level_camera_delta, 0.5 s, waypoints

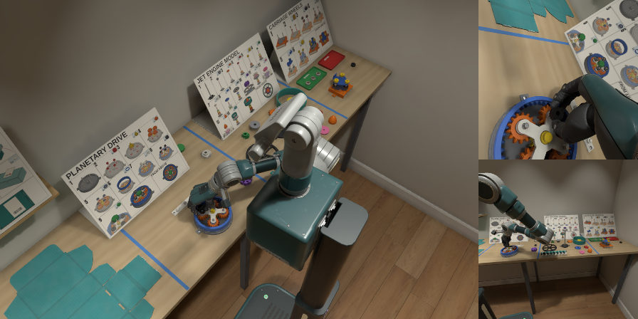R -135 1292 767, 0 100 -1, -100 0 -9, 15, tips 8 33 123, 24 62 124, 6 65 125, -10 41 58, -21 40 53. Base. Camera 1351, 0 79 61, 100 0 0

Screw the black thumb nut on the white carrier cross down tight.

R499499503501525500485t515530487i498486495m499483492r499502498l500502498 B500500500
